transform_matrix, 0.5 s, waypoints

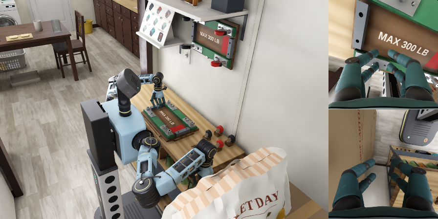R 232 -450 162, 1 0 -100, -16 99 0, 33, tips 19 -25 131, 19 25 131, -19 25 131, -19 -25 131. L 414 302 108, -1 -1 -100, 33 -94 0, 18, tips 18 17 131, 19 -17 131, -19 -17 131, -19 17 131. Base. Camera -330 -1045 1129, 42 71 -57, 86 -51 1
right matrix: -0.988 -0.157 0.007 0.232 -0.157 0.988 0.000 -0.450 -0.007 -0.001 -1.000 0.162; gripper: 0.033; thumb: 0.019 -0.025 0.131; index: 0.019 0.025 0.131; middle: -0.019 0.025 0.131; ring: -0.019 -0.025 0.131
left matrix: 0.944 0.329 -0.011 0.414 0.329 -0.944 -0.005 0.302 -0.012 0.001 -1.000 0.108; gripper: 0.018; thumb: 0.018 0.017 0.131; index: 0.019 -0.017 0.131; middle: -0.019 -0.017 0.131; ring: -0.019 0.017 0.131
base: 0.000 0.000 0.000

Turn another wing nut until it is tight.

right matrix: -0.988 -0.157 0.007 0.232 -0.157 0.988 0.001 -0.450 -0.007 0.000 -1.000 0.162
left matrix: 0.624 0.781 -0.004 0.528 0.781 -0.624 0.001 0.291 -0.002 -0.003 -1.000 0.104; gripper: 0.019; index: 0.019 -0.017 0.132; middle: -0.019 -0.018 0.131; ring: -0.019 0.018 0.131
